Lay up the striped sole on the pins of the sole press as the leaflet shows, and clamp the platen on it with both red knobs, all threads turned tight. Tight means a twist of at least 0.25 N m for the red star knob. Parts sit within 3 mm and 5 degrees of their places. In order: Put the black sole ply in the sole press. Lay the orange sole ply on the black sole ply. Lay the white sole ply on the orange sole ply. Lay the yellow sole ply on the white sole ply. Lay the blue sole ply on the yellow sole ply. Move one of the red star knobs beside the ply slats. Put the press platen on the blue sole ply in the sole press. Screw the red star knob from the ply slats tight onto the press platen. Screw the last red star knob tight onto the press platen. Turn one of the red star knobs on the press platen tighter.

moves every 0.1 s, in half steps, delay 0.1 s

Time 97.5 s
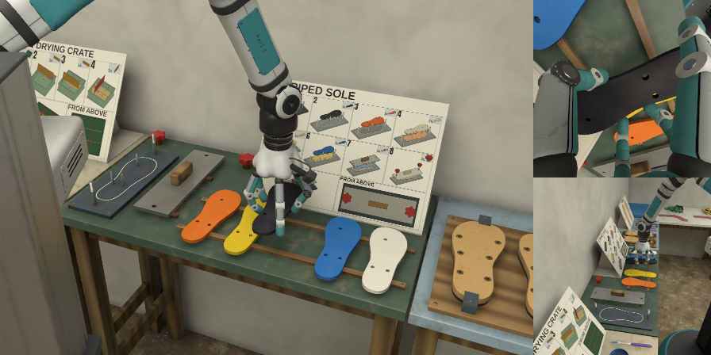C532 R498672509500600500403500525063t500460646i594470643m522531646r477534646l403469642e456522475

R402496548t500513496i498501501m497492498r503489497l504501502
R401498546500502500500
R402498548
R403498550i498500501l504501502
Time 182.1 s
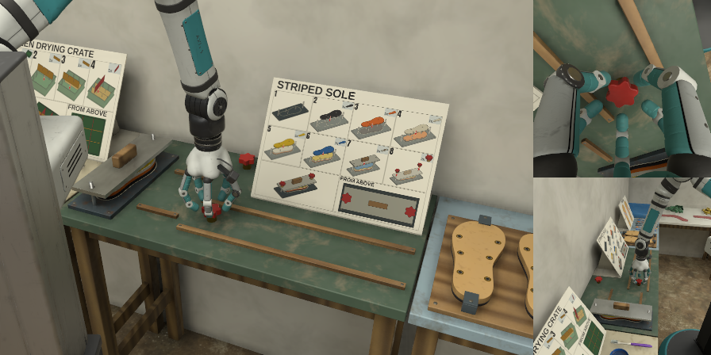C532 R465683520500600500405500531055t500464647i534489647m521529647r479529647l466489647e443526490

R499514498
hold
R499498498500500500500
hold
Rt500501500i499500500r500499500l501500500
Rt500504500i496501500m498497500r503497500l504501500
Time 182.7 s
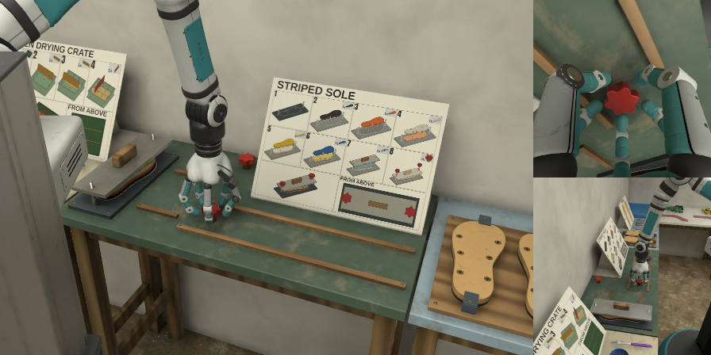C532 R465685520500600500405500531055t500464647i534489647m521529647r479528647l466489647e444527491

Rt500505500i495502500m497496500r503496500l505502500
Rt500505500i495502500r503496500l505502500
Rt500505500i495502500m497496500r503495500l505502500
Rt500505500i495502500m497496500r503495500l505502500
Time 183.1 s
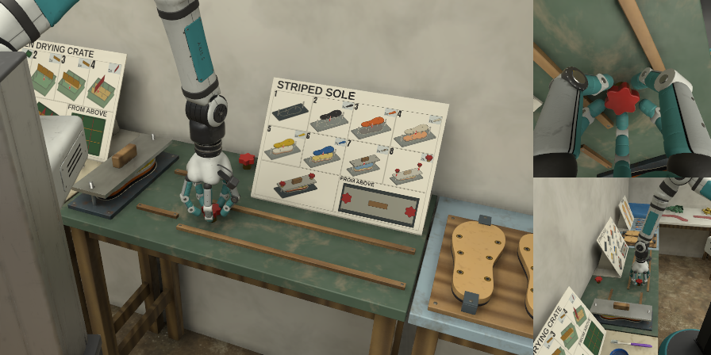C532 R465685520500600500405500531044t500470647i529491647m518525647r483524647l471491647e444527491

Rt500505500i495502500m497496500r503495500l506502500
Rt500500499i499500500m497496500r500500499l501500500
Rt500504498i495501497m497496498r504495497l506502497
Rt500507497i490503495m495493496r507491495l510503495
Rt500511496i486504494m493490494r509488494l515505493
Rt500510496i487504494r508488494l514504494
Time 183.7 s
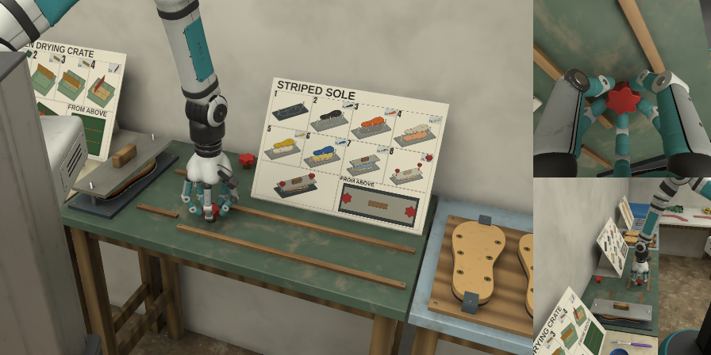C532 R465685520500600500405500531040t500472647i526492647m516522647r484523647l473491647e444527491

hold
Rm493491495
Ri488504495
hold
R497484499500492500500
R497464499500480500500
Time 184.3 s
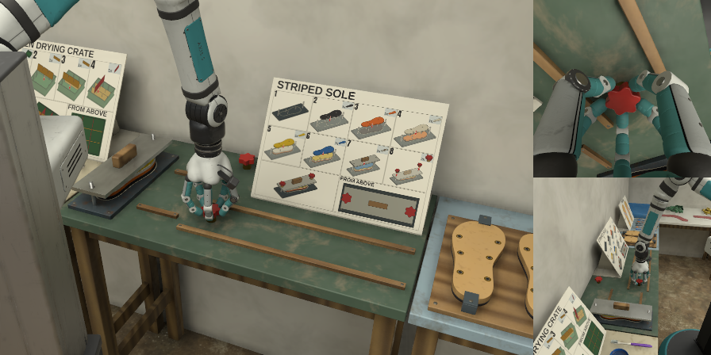C532 R465685520500600500405500531039t500472647i526492646m516522646r484522647l473492647e443527490

R487442500500466500500
R472428503500454500500
R449424506500444500500
R427428508500440500500
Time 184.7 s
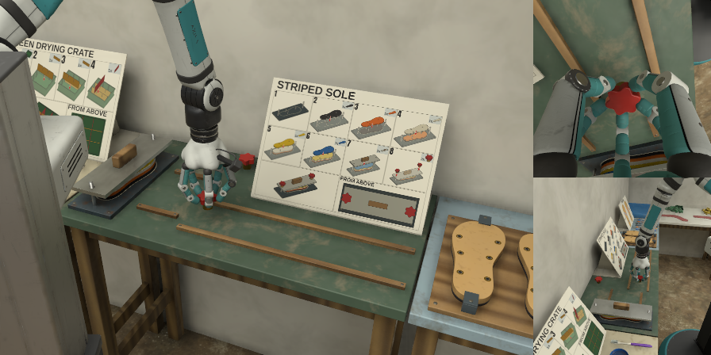C532 R461672521500600500400500503039t500472647i526492646m516522646r484522647l473492647e436515486

R411442511500438500500
R401458512500436500500i488503495r506488494
R397476514501436502500
R395492514501438502500
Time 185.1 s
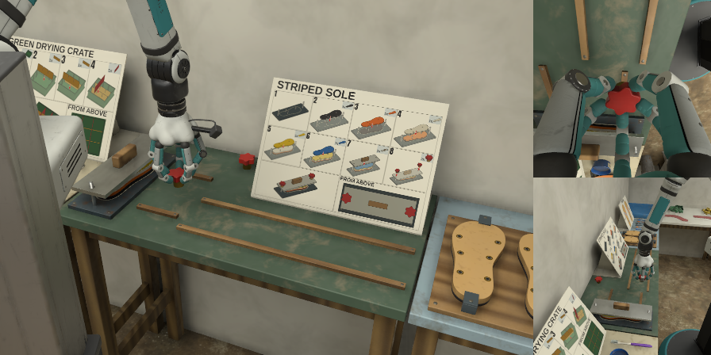C532 R441661524501600500410501457039t500472647i526492646m516522646r484522647l473491647e422506485

R393502513498438501500
R393504513500438500500
R395504514501440502500
R397506514501442502500
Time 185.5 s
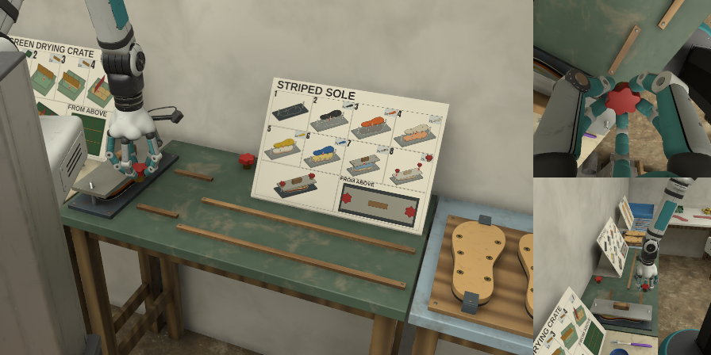C532 R418662527501600500439501421039t500472647i526492646m516522646r484522647l473491647e408505489

R405504513501446502500
R417504511501454502500
R439502508501466502500
R459502503501476502500
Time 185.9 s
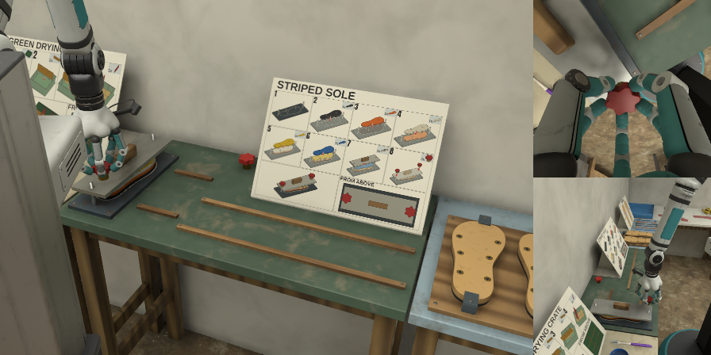C532 R399663530501600500472500404039t500472647i526492646m516522646r484522647l473491647e397506491

R479500501501486502500
R494498500
hold
hold
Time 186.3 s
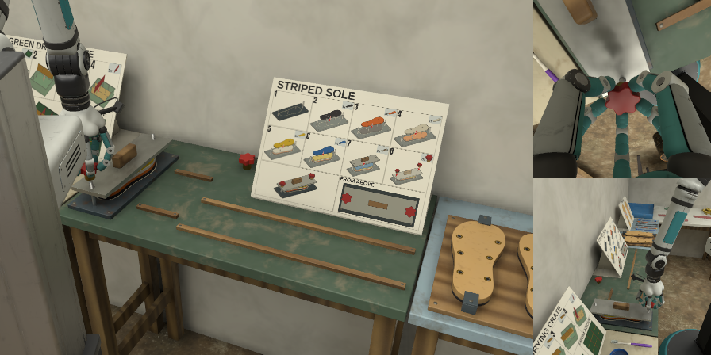C532 R394663530500600500481500402039t500472647i526492646m516522646r484522647l473491647e395507491

hold
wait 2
R504498499
hold
hold
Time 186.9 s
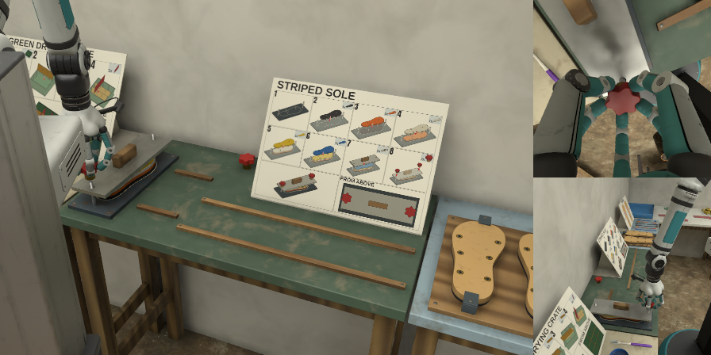C532 R395663530500600500481500402039t500472647i526492646m516522646r484522647l473491647e396507491

hold
R501500497
R501504497
R501506496
R501508496
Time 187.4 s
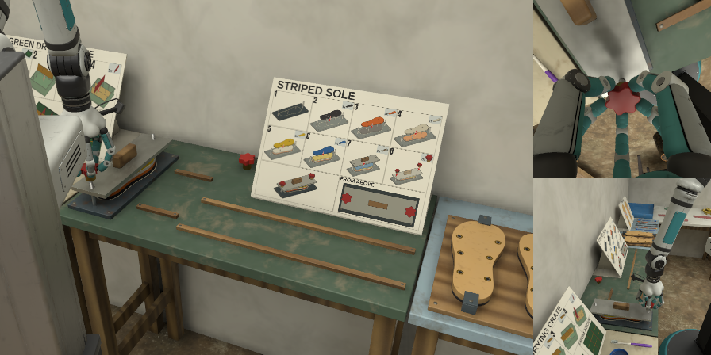C532 R395664530500600500481500402039t500472647i526492646m516522646r484522647l473491647e396507491

R501508497
R501508497
R503508497
R503508497
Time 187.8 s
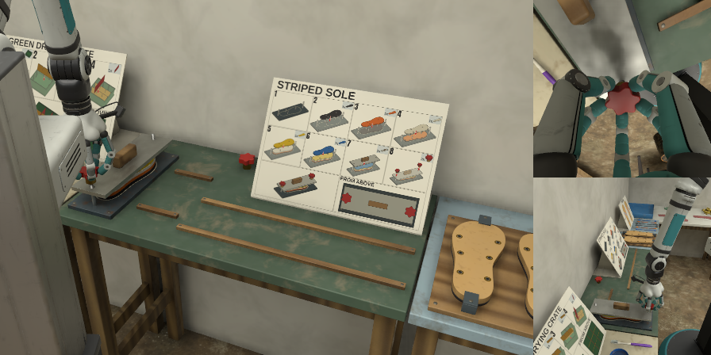C532 R395666530500600500481500402039t500472647i526492646m516522646r484522646l473491647e396509493

R503508497
R501508497
hold
hold
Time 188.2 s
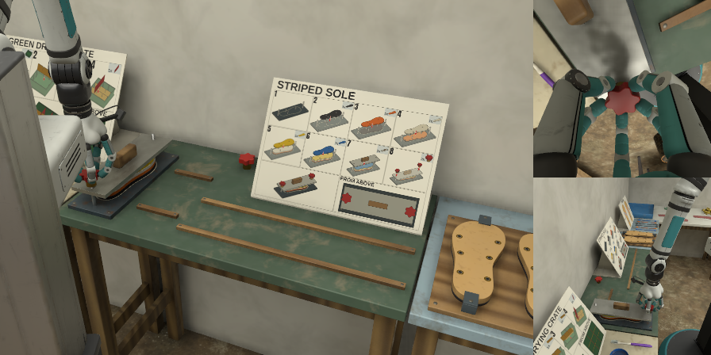C532 R395668530500600500481500402039t500472647i526492646m516522646r483522646l473491647e395510494

R503498497i488502495m494490495r506489495l514504493
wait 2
R503498497500506500500
R503498497500518500500
R503498497500546500500
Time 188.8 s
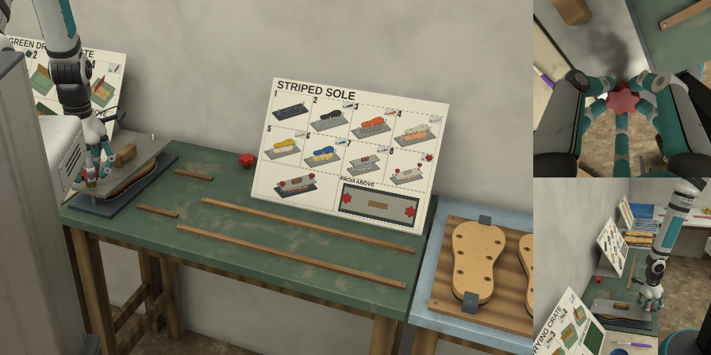C532 R395668530500600501471501404039t500472647i526491646m516522646r483522647l473491647e395510494

R503498497500578500500
R503498497500598500500
R503498497498604501500
R503498497498604501500
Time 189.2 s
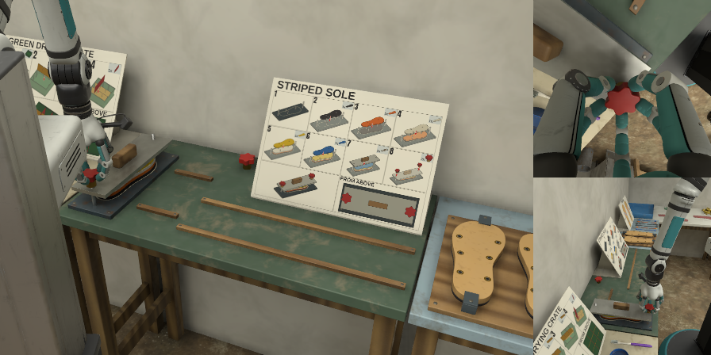C532 R395668530500600500421500438039t500472647i525491646m516522646r483522647l473491647e395510494

R503498497500604500500
R503498497500604500500
R503498497500604500500
R503498497500606500500
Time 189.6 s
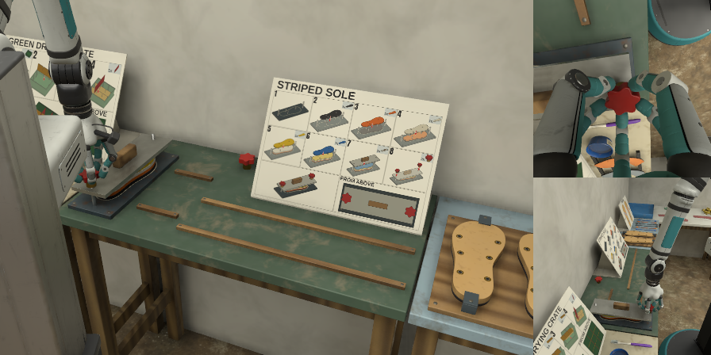C532 R395668530500600500400500510039t500472647i526491646m516522646r484522647l473492647e396510494

R503498497500606500500
R503498497500604500500m494491495l515503494
R503498497500604500500
R503498497500604500500
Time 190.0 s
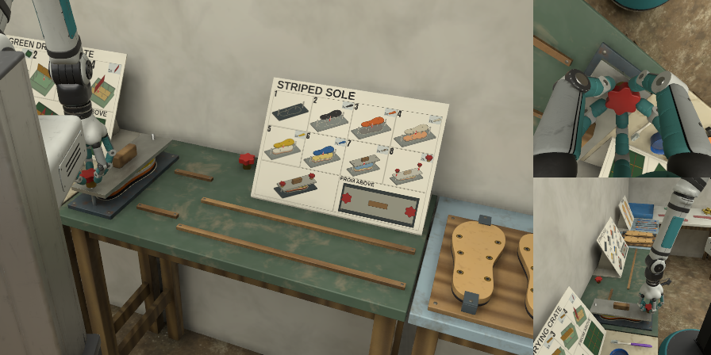C532 R395668530500600500436500576039t500472647i526491646m516522646r484522647l473492647e396510494

R503498497500604500500
R503498497500604500500
R503498497500604500500
R503498497500606500500
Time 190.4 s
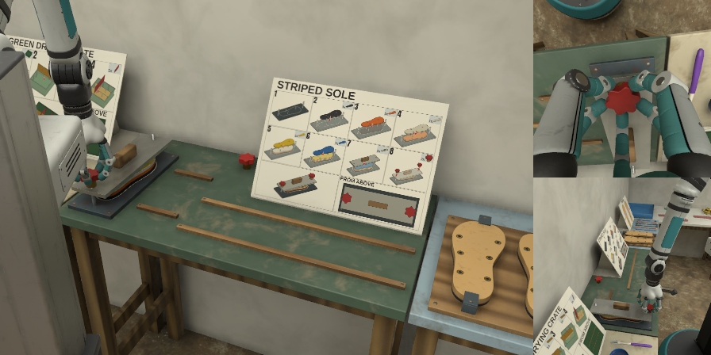C532 R395668530500600500516500599039t500472647i526491646m516522646r484522647l473492647e396510494

R501498497500606500500
R501498497502604499500
R503498497502604499500
R503498497500604500500
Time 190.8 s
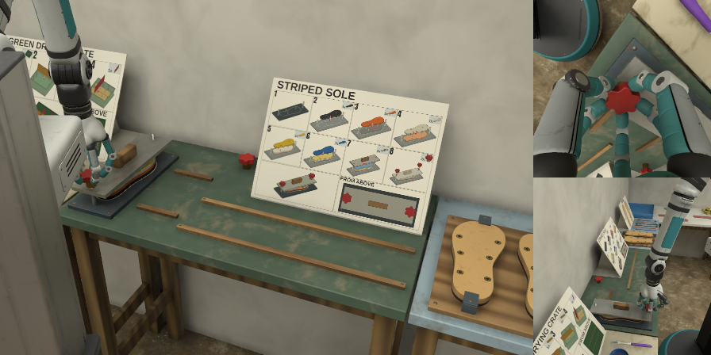C532 R395669530500600500575500567039t500472647i526491646m516521646r484522647l473491647e395510494

R503498497500604500500i489503495m493492495l515502493
R503498497500602500500
R503498497500602500500
R503498497500604500500
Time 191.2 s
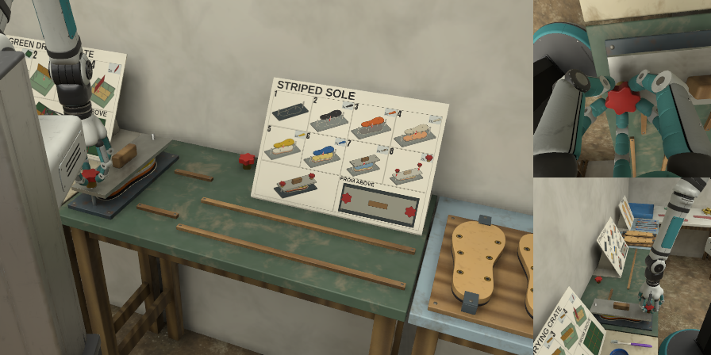C532 R395669530500600500600500496039t500472647i526491646m516521646r484522646l473491647e396510494

R503498497502604499500
R503498497502604499500
R504498499500604500500
R504498499500602500500
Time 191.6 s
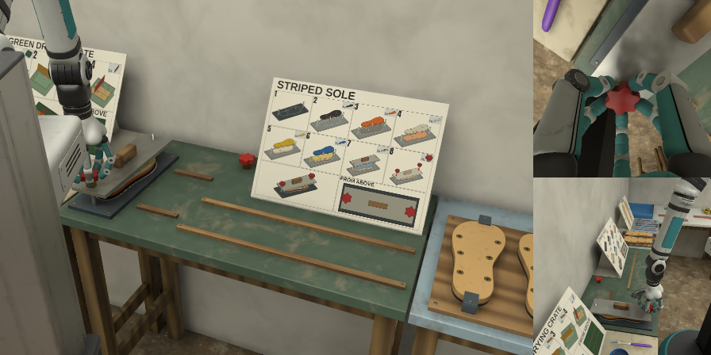C532 R395669530500600500569500427039t500472647i526491646m516521646r484522646l473491647e396510494

R503498497500594500500
R503498497500566500500
R503498497500538500500
hold
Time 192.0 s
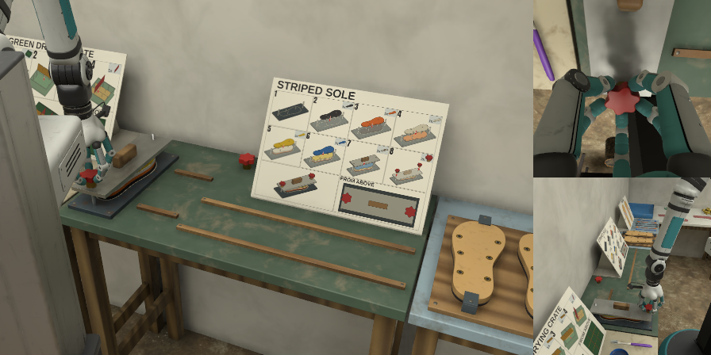C532 R395669530500600500525501403039t500472647i526491646m516521646r484521646l473491647e396510494

hold
Ri490503496m495493497r505491496l513503494
Rt500504499i496501499m498497499r502496499l506501498
R503498497499494498500t500499500i500499500m500501500r500500501l500500501
R503500497499490498500i501500500r500501500l499500500
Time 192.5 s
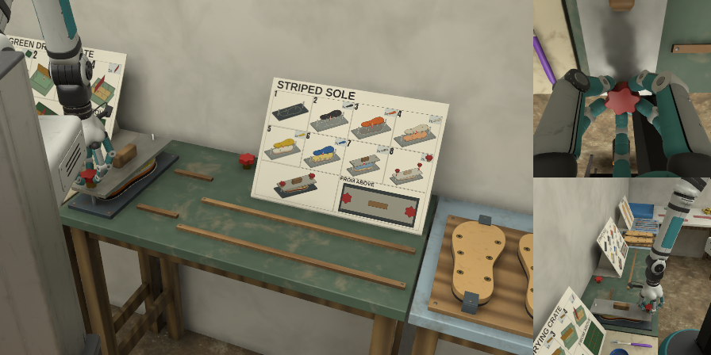C532 R395669530500600500524500403040t500471647i526491647m516522646r483522647l472490647e395510494

R503500497498484501500m501501500
R504500499498470501500t500500499i501500500r500501499l500500499
R501500497500440500500t500499500i502499500m502502500r499502500l499500500
R501498497500410500500t500496500i504498500m503503500r497503500l496499500
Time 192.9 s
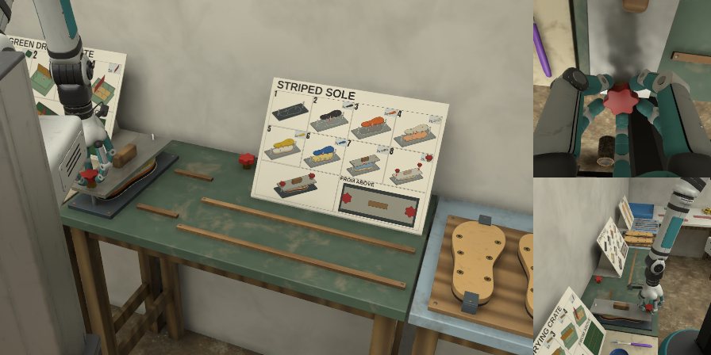C532 R395669530500600500548500412043t500469647i528491647m517523646r483523647l471490647e396511495

R501498497500394500500t500496500m502503500l497499500
R502498499500392500500i502498500
R501498497501392502500t500500499i502500500r499502500
R502498499501394502500t500501500m501501501l500501500
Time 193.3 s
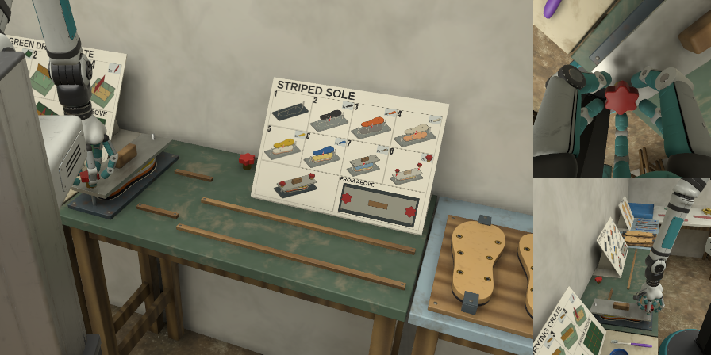C532 R395669530500600500596500473050t500465647i531489647m519526646r480526647l468489647e396510494

R502498499500394500500t500501500
R501498497500392500500m501501500
R501498497500392500500
R502498499500394500500
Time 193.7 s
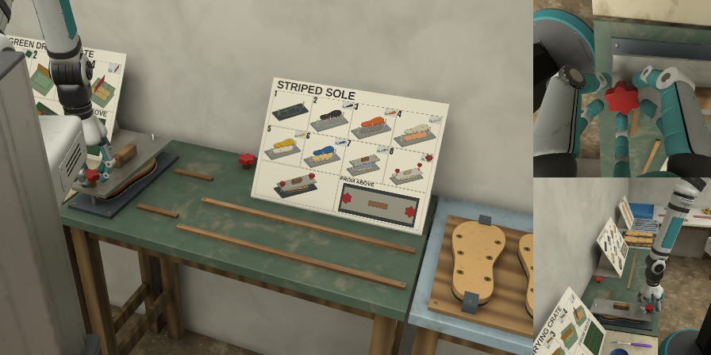C532 R395669530500600500587500550051t500466647i532490647m520527646r480527647l468490647e396510494

R502498499500394500500
R501500497500392500500
R501500497500392500500
R501498497500392500500
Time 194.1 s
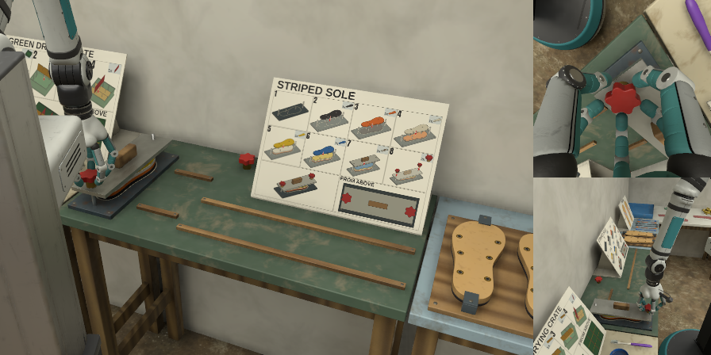C532 R395669530500600500515500599051t500466647i532490647m520527646r480527647l468490647e396511494

R502498499500392500500
R502498499500394500500
R501498497500394500500
R501498497500392500500
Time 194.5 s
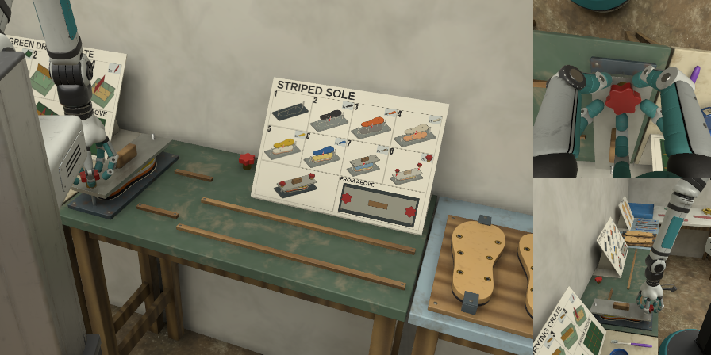C532 R395669530500600500448500585051t500466647i532490647m520527646r480527647l468490647e396510494

R501498497500392500500
R501498497500394500500
R502498499500394500500
R502500499500392500500
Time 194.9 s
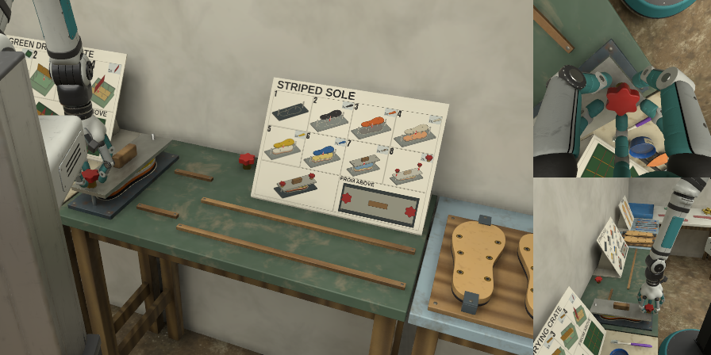C532 R395669530500600500402500522051t500466647i532490647m520527646r480527647l468490647e396510494

R501500497500392500500
R501498497500392500500
R501498497500392500500
R502498499500394500500
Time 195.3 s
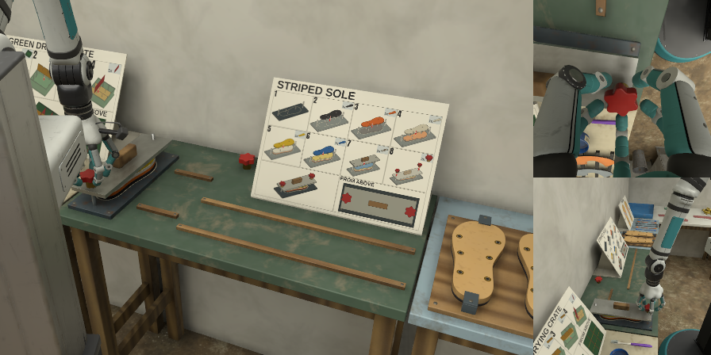C532 R395669530500600500417500445051t500466647i532490647m520527646r480527647l468490647e396511495

R502498499500394500500
R501498497500398500500
R501498497500426500500
R501496497501458502500
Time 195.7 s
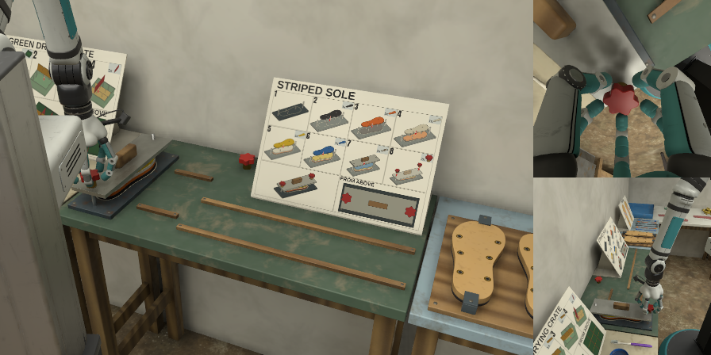C532 R395669530501600499472500404051t500466647i532490647m520527646r480527647l468490647e395511495

R502496499501480502500
hold
hold
hold
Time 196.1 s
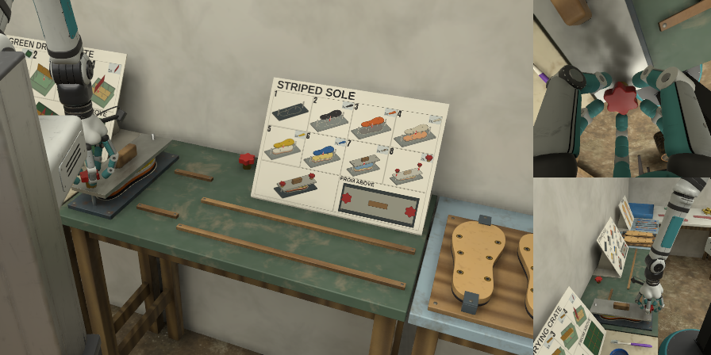C532 R395668530500600500480500402051t500466647i532490647m520527646r480527647l468490647e396510494

R501500497500502500500t500504500i496501500m498498501r503497500l505501500
R501500497500504500500t500505500i495502500m497497501r504496500l506502500
R501498497500504500500t500505500i495502500m497496500r504496500l506502500
R501498497500508500500t500505500i495502500m496495500r504495500l506502500
R501498497500516500500t500505500i495501500m496495499r501499499l502501499
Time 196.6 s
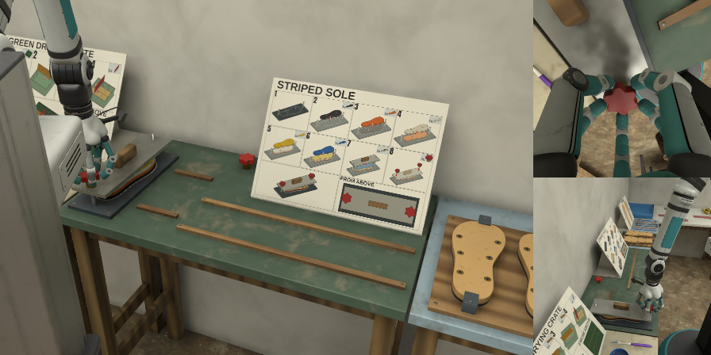C532 R395668530500600499478499403043t500471647i528491647m517524647r483524647l472491648e396510494

R501498497500528500500t500502499i497501499m498498499r502497498l504501498
R501498497500560500500t500505497i493503496m495494496r504493496l509502496
R501500497500592500500t500507496i491503495m494492495r506490495l512503495
R502498499500606500500i491504496
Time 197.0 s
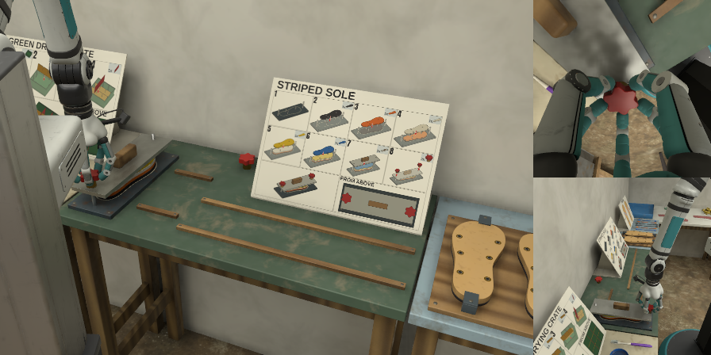C532 R395669530500600499446499416041t500472647i526491647m517523647r483523647l473491647e396510494

R504498499500608500500t500507497i490504496m493491496r507490496l513504495
R504498499500608500500t500508497i489504495m492490495r507489495l514504494
R504496499500608500500i488504495r508488495
R504498499499608498500m492489494r508488494
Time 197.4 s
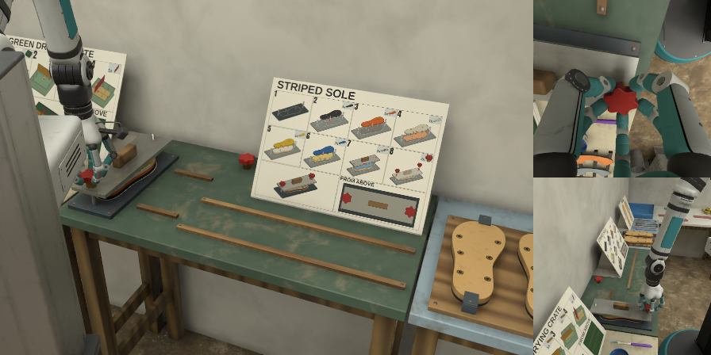C532 R395669530499600500402499480040t500473646i526492646m517523647r484523647l474492647e396510494

R503498497499608498500
R503498497500608500500
R503498497500608500500
R503498497500608500500
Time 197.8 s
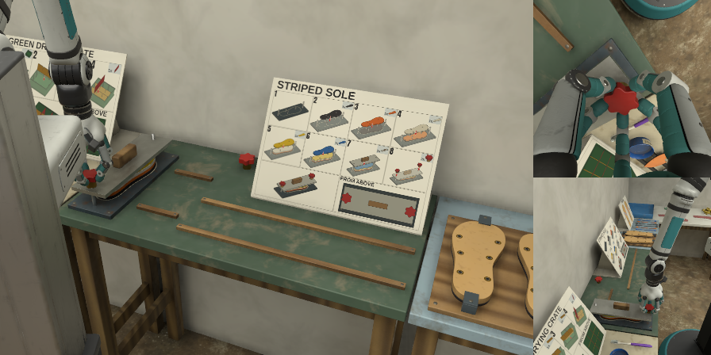C532 R395669530500600500418500557040t500473646i526492646m517523647r484523647l474492647e396511494

R503498497500608500500
R505498496500608500500
R505498496499608498500
R503498497497608499500
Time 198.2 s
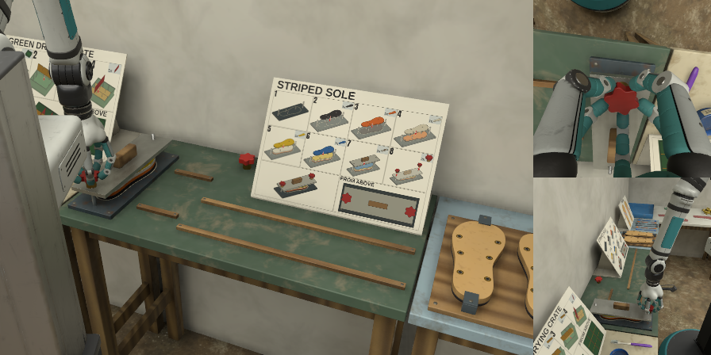C532 R395669530500600500484500599040t500473646i527492647m517523647r485523647l474492647e396511494

R503498497498608501500
R505498496500608500500
R503498495500608500500i488506494m490490494r506488495l513502494
R503498495500608500500
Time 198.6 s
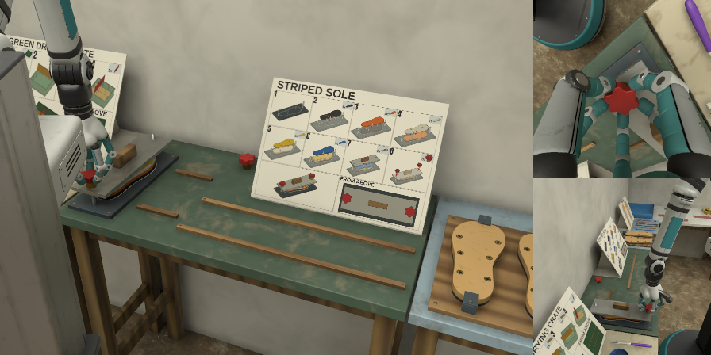C532 R395669530500600500560500580040t500473646i527491647m518523647r485523646l474492647e396511495

R503498495500608500500
R503498495500606500500
R503498495500606500500
R503498495498608501500
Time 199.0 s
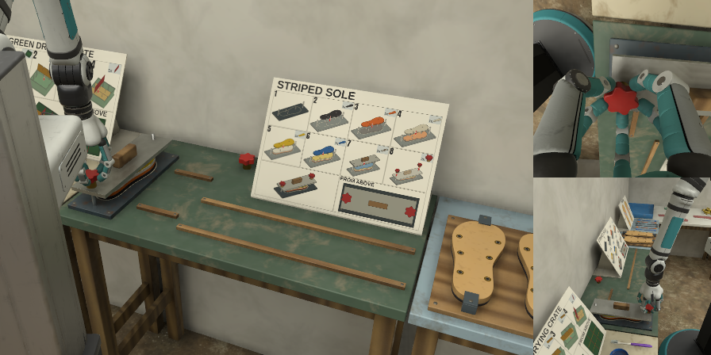C532 R395669530500600500599500513040t500473646i527492647m517523647r484523647l474491647e396511495

R503498495498608501500
R503498497500608500500
R503498495499608498500
R501498496500608500500
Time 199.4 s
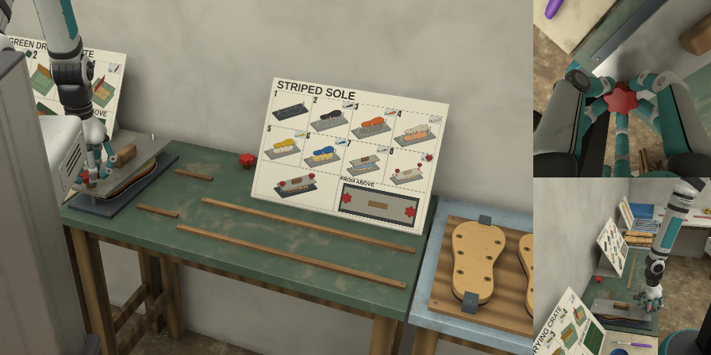C532 R395669530500600500578500438039t500472647i526492646m516523646r484522647l474491647e396511495

R501498497500602500500
R501498497500576500500t500509496r507490495l513505494
R501498497500544500500
R501496497500520500500t500507497i490505496m493491496r506492496l511504496
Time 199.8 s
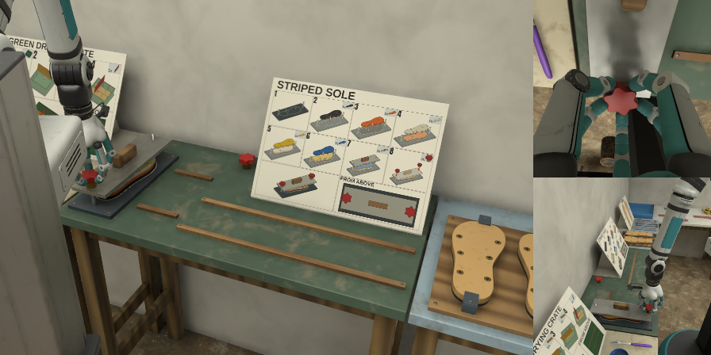C532 R395669530500600500526500403039t500473646i526492646m516523646r484522647l474491647e396511495

Rt500506497i492504496m494493496r505493496l509503496
hold
Ri491504496r505493497
Rm494492496r506492497l510504496
Rt500508497i489505495m493491495r506491496l511504495
Rt500504499i495502498m496495498r503495498l506502498
R501498497500498500500t500499500i500500501m499500500r500500499l500500501
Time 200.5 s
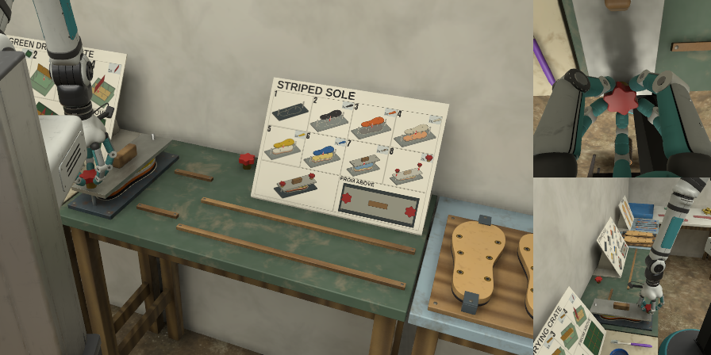C532 R395669530500600500521500402040t500472646i527492646m516523646r483523647l474491647e396511495

R501498497500496500500i501500500m500501500r500501500l499500500
R501498497500494500500m500501500r500501500
R501498497500488500500t500499500i501500499m501501500r500501500l499500499
R501498497500480500500r499501500
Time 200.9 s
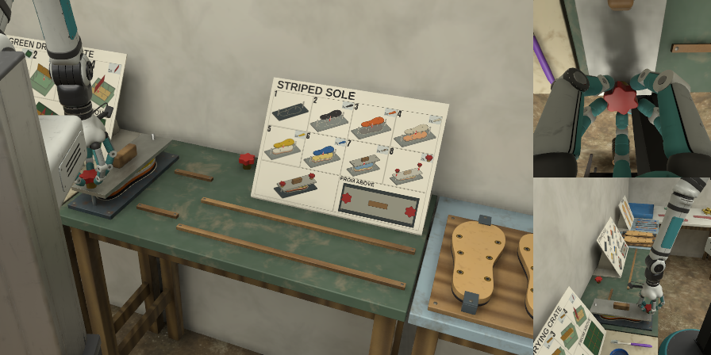C532 R395669530500600500526500403043t500470647i528491647m517524647r482524647l472490647e396511495

R502498499500458500500t500496500i504498500m503503500r497504500l496499500
R502498499500424500500i503499500r498503500l496499500
R502498499501400502500t500498500
R501498497501392502500l498500500
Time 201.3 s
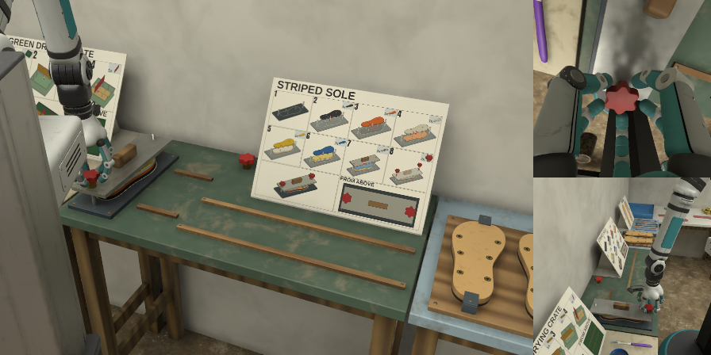C532 R395669530500600500570500428051t500467647i531490647m520527647r480527647l469489647e396511495

R503498497500392500500
R501500497500392500500t500499500i501499500
R502500499500392500500
R502498499501392502500
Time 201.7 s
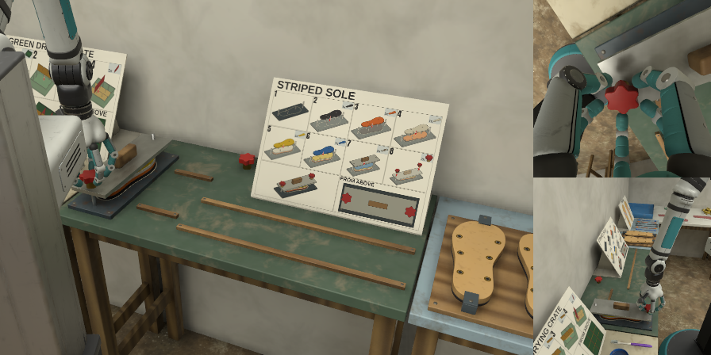C532 R395669530500600500599500511051t500466647i532489647m520527647r480527647l468489647e396511495

R502498499501392502500
R501498497500392500500
R501498497500392500500
R501498497500392500500
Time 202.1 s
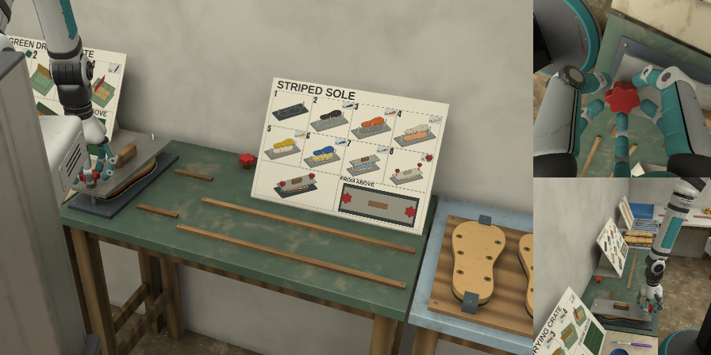C532 R395669530500600500569500573052t500466647i532489647m520527647r480527647l468489647e396511495

R502498499500392500500
R502498499500392500500
R501498497500394500500
R501500497500394500500
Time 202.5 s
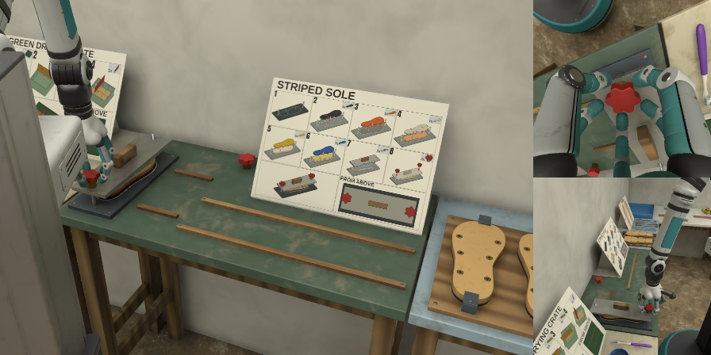C532 R395669530500600500496500600052t500466647i532489647m520527647r480527647l468489647e396510494

R501500497500392500500
R501498497500392500500
R501498497500392500500
R502498499500392500500
